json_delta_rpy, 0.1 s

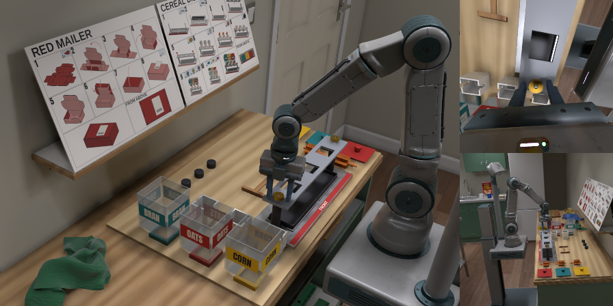R 360 133 158, 0 0 -100, -96 -28 0, 41. Base. Camera -115 1111 967, 46 -71 -54, -82 -57 4

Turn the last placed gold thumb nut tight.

{"arm": {"rotation": {"roll": 0.0, "pitch": -0.1, "yaw": 12.3}}}
